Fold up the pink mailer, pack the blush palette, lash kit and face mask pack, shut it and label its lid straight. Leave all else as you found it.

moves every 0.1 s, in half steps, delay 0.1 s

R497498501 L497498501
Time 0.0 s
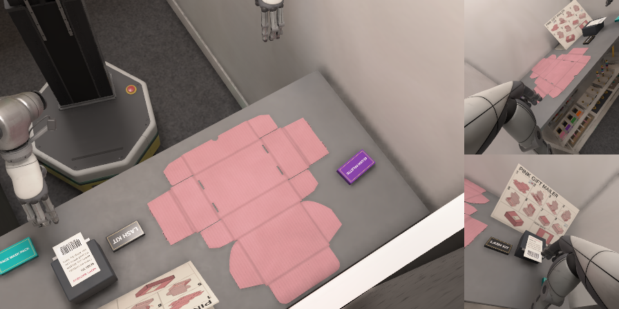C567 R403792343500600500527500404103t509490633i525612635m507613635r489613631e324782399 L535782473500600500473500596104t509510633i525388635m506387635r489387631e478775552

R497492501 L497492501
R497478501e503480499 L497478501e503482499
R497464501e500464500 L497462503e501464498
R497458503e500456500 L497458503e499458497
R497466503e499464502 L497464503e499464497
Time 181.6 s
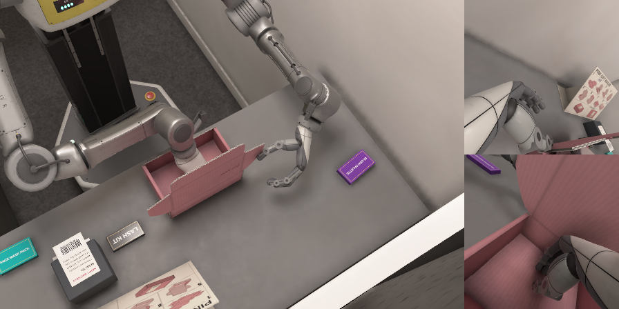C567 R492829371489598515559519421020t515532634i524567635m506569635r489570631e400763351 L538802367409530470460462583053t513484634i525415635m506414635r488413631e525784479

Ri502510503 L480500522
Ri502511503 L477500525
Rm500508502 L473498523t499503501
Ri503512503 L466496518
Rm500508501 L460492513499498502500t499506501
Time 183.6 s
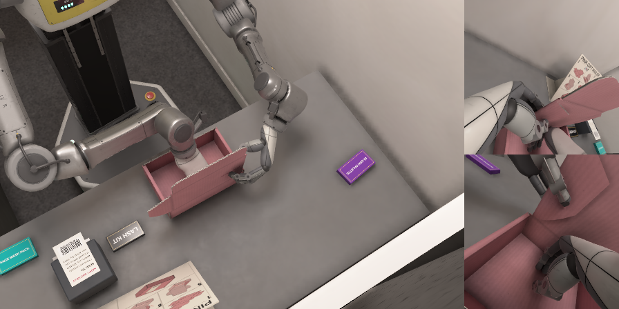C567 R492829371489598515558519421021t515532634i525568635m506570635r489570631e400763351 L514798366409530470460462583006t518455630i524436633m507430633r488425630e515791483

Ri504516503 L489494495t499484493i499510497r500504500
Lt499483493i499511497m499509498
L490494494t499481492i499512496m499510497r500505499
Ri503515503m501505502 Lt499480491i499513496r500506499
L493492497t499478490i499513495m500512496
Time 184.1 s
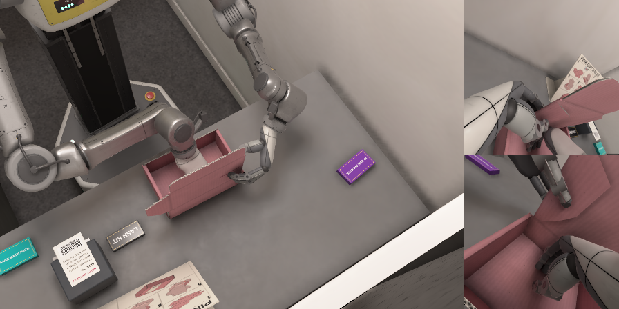C567 R493828371489598515558518421022t515532634i525570635m506571636r489570631e400763351 L514798365410530470460463584005t518455631i524436633m506430635r488425631e515791483

Rm501503501 Lt499477489i498514495r500507498
Lt499477489
Ri502513502 Lt499476489m499513495
Rm500502501 Lt499476489i499515494
L492494499502500501500t499476489
Ri502512502m500501500 Lt498476488
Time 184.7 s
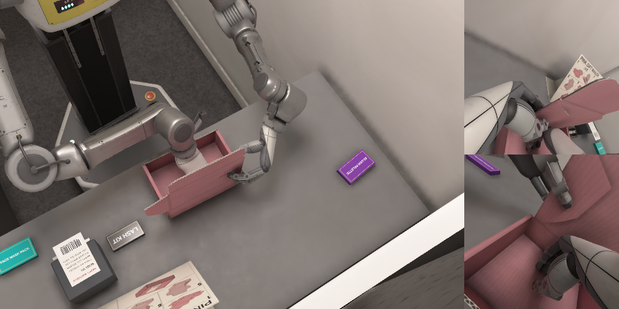C567 R493828371490598515559518421023t515532634i525571636m507571636r489570631e400763351 L514798365410530470460463584005t518454631i524437634m506430635r488425631e515791483

L494494498t498476488m500514495
Lt498475488
Lt498475488
Rm500501500 Lt498486494i498508497m500508497r500503499
Ri502512502 Lt500499500i500501500m500501500r500501500
Lt500501500i500499500m499499500r500499500
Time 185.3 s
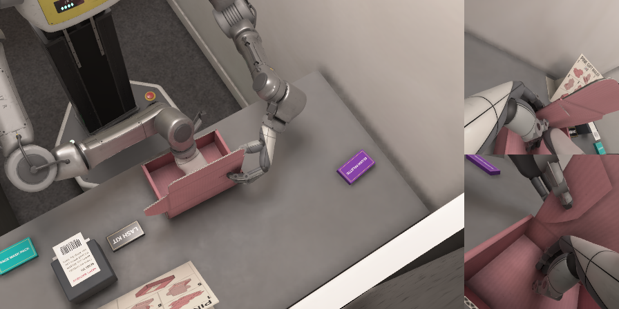C567 R493828371490598515559518421022t515532634i525570636m507570636r489570631e400763351 L514798365410530470460462583005t518455632i525437634m507431635r488425631e515791483

hold
Lt500500499i500499499m500499499r500499500
Li500499500r500499500
Lt500503499i500495500m500496499r500495500
Ri502511503 Lt498514501i500489501m500491500r500491500
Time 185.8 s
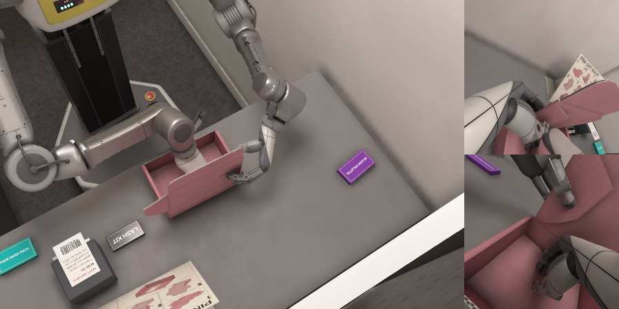C567 R493828371490598515559518421022t515532634i525570635m507570636r489570631e400763351 L513797365409530470460462583011t517458632i525434634m507428635r488423631e515791483

Lt496522502i500486501m500488500r500489500
Rm500500499 Lt496526501i500487501m500489500r500489500
Lt496524500i500489501m500491501r500491500
Ri502511502 Lt497518499i500494500m500496500r500495500
Rm500501501 Li500497500m500499500r500499500
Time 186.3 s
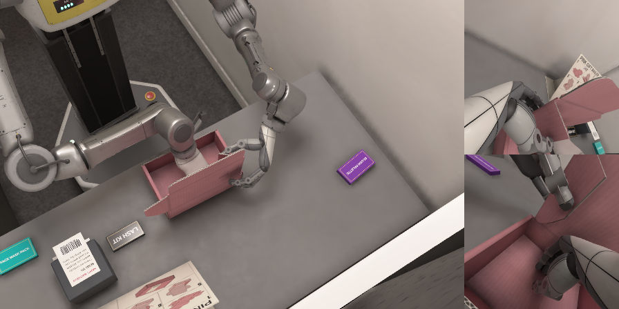C567 R493828371490598515559518421021t515532634i525569636m507569634r489570631e400763351 L513797365409530470460462583060t512490633i525416635m506413635r488408631e515791483

Lt499503500m500502500r500502500
Ri502511501 Lt500498500
Lt501495501r500503500
Lt501493501r500503500
Ri502511502 Lt501492501r500503500
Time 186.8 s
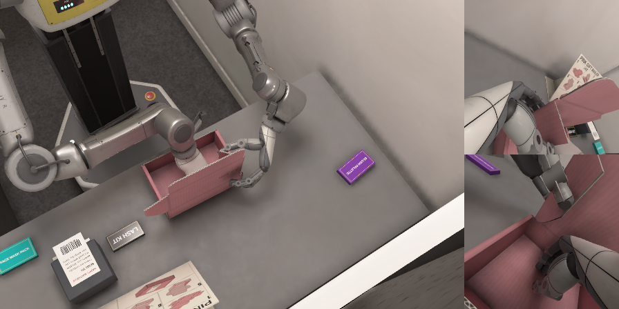C567 R493829371489598515559519421021t515532634i525570635m507570635r489570631e400763351 L513797365409530470460462583064t511494633i525414635m506414635r488410631e515791483

Lt501492501r500503500
Lt501492500r500503500
Lt501493500
Lt501494500
Lt501495500
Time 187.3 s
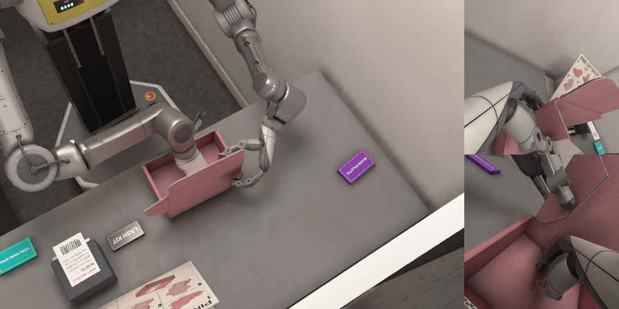C567 R493829371489598515559519421021t515532634i525570635m507570635r489570631e400763351 L513797365409530470460462583055t513485634i525414635m506414635r488414631e515791483

L499500502
L498502504
Ri501511503 L499502502
Rm499500500 L500502500t500499500
L501502503
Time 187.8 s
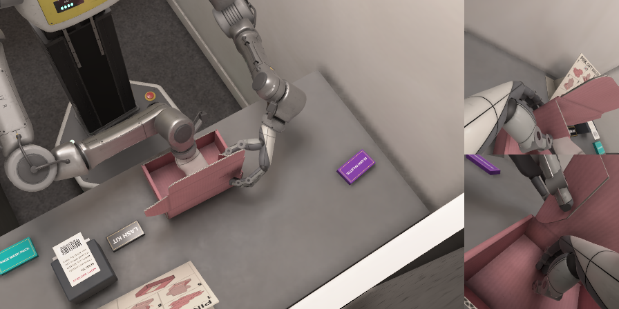C567 R493828371489598515559519421021t515532634i525570635m507570635r489570631e400763351 L513798366409530470460462583051t513482634i525414635m506414635r488414631e515791483

L500502504t500500499
Ri502511503m501500500 L502500505t500501500
Rm501500500 L503500508
L504502510t500501500
Ri502511502 L507502514
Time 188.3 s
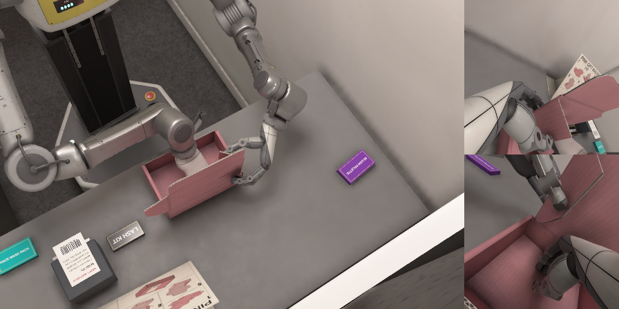C567 R493828371490598515559519421021t515532634i525569636m507569635r489570631e400763351 L514798367409530470460462583053t513483634i525414635m506414635r488414631e516791484

L513502516
L518502518
L524502521500502500500
L526504522
Ri502511501 L524504516
